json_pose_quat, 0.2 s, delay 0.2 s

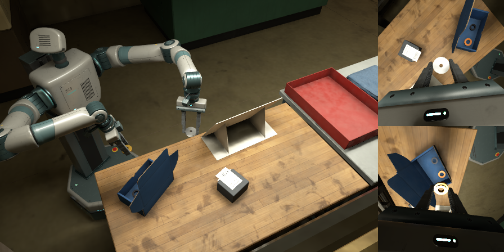R 579 -127 315, 15 21 -97, -83 56 0, 47. L 760 122 315, 11 -23 -97, -90 -43 0, 53. Base. Camera 1303 -604 1348, -41 53 -74, 81 58 -3
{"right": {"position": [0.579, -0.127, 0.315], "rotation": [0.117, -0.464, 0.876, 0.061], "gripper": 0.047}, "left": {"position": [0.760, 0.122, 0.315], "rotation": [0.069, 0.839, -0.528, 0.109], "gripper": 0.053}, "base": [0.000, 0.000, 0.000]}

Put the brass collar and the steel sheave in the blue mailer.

{"right": {"position": [0.579, -0.126, 0.315], "rotation": [0.116, -0.464, 0.876, 0.060], "gripper": 0.037}, "left": {"position": [0.761, 0.122, 0.315], "rotation": [0.070, 0.839, -0.528, 0.109], "gripper": 0.042}, "base": [-0.018, -0.038, 0.020]}
